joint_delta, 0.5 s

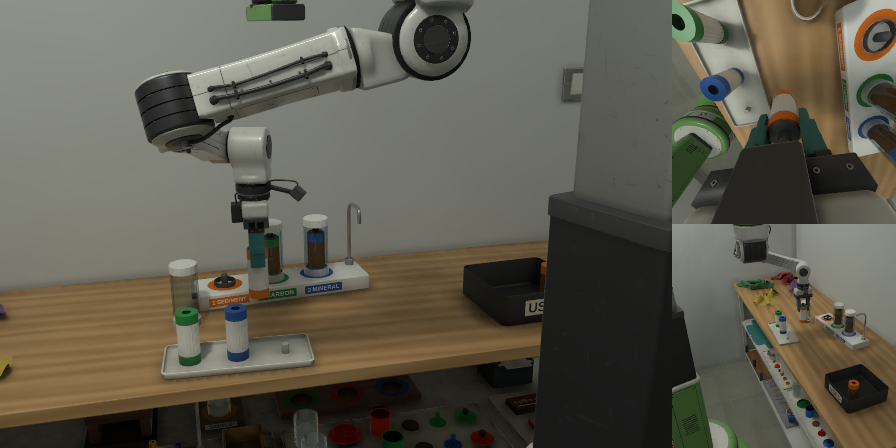R joints -74 78 112 104 -72 -73 -106, 700 133 165, 0 0 -100, 94 -33 0, 41. Torso joints 589. Base. Camera -515 594 613, 85 -45 -28, -47 -88 -2

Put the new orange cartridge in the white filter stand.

R655484431241435497620490 B500500500
